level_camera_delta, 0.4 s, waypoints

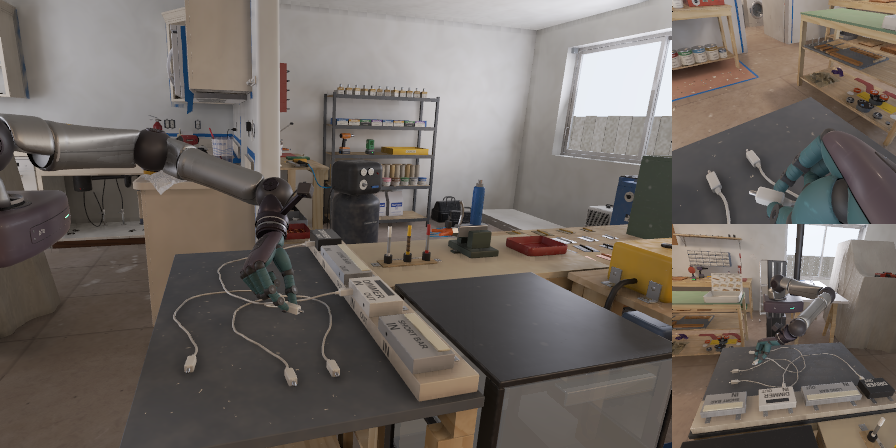R -79 315 668, 48 81 -33, -57 0 -82, 2, tips 15 33 124, 16 56 125, 6 45 63, -10 43 56, -22 42 51. Base. Camera 394, 1 25 97, 100 -3 0

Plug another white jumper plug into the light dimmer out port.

R569513546499435498498t502519494i503481492m500500500r500500500l501500500 B500500500
